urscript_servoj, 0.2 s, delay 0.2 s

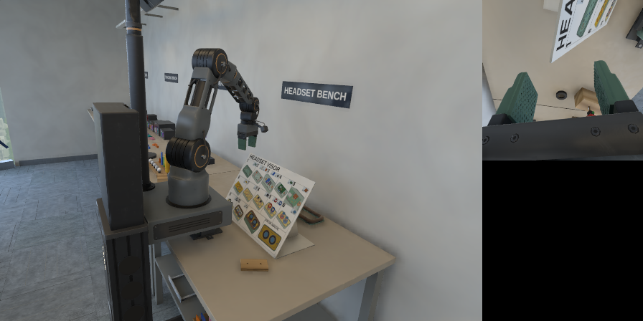R joints -30 15 109 0 56 96, 423 205 298, 0 0 -100, -92 -40 0, 68. Torso joints 585. Base. Camera -266 -870 610, 50 82 -29, 86 -51 5
servoj([-0.5171, 0.2614, 1.8967, -0.0061, 0.9820, 1.6830])
rq_move(69)
set_torso([0.585])
set_base([0.000, 0.000, 0.0000])

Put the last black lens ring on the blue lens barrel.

servoj([-0.7166, 0.4519, 1.8020, -0.0042, 0.8854, 1.1604])
set_base([0.000, 0.000, -0.0006])
